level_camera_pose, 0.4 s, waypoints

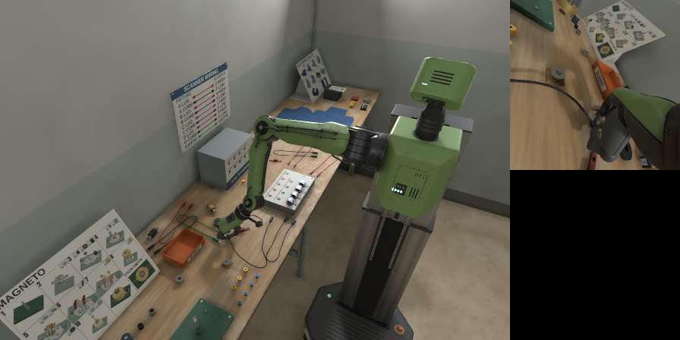R -126 1049 911, -8 98 19, -95 -2 -32, 1, tips 17 35 106, 19 56 108, 6 45 63, -10 42 56. Base. Camera 1059, -1 61 79, 100 1 0
R468762478492598519405498468001t500500500i500500500m500500500r500500500 B500500500

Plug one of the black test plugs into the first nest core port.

R474764465517598494412513455000t503520488i504481487
